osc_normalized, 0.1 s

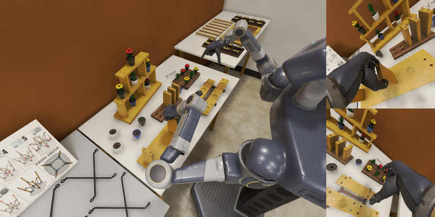R 459 -404 275, 0 0 -100, 100 0 0, 72, tips 15 -12 123, 15 105 124, 6 43 74, -10 40 66, -21 39 59. L 463 58 159, 2 -3 -100, -100 1 -2, 35, tips 15 -12 124, 15 -80 125, 6 -45 63, -10 -43 56, -22 -41 51. Base. Camera 202 530 846, 37 -55 -74, -84 -54 -2

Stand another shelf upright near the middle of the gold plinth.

[0.000, 0.000, 0.000, 0.000, 0.000, 0.000, -0.49, 0.000, 0.000, 0.000, 0.000, 0.000, 0.000, 0.000, 0.000, 0.000, 0.000, 0.000, 0.000, 0.000, 0.000, 0.000, 0.001, 0.004, -0.036, 0.000, 0.000, 0.000, 0.59, 0.000, 0.000, 0.000, 0.000, 0.000, 0.000, 0.000, 0.000, 0.000, 0.000, 0.000, 0.000, 0.000, 0.000, 0.000, 0.000, 0.000, 0.000]
